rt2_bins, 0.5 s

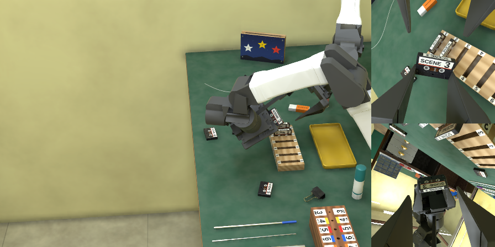R 286 18 124, 85 28 -45, -52 64 -57, 68. L 344 40 104, -28 -67 -69, -39 74 -55, 49. Camera 590 1396 1079, -1 -81 -58, -100 4 -4

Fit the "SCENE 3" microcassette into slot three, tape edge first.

0 126 132 130 135 114 117 23 122 129 130 116 139 132 104
